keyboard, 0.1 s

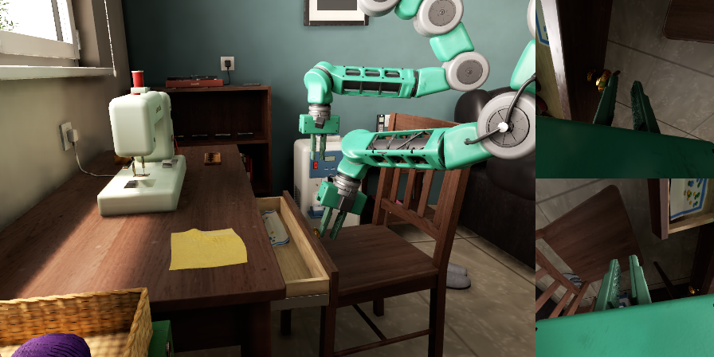R 147 273 1107, -3 100 0, -99 -3 -14, 16. L 143 421 877, -33 94 -5, 93 33 14, 22. Base. Camera 436, -1 28 96, 100 2 0

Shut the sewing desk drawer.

L> a18 f1 s3 j1
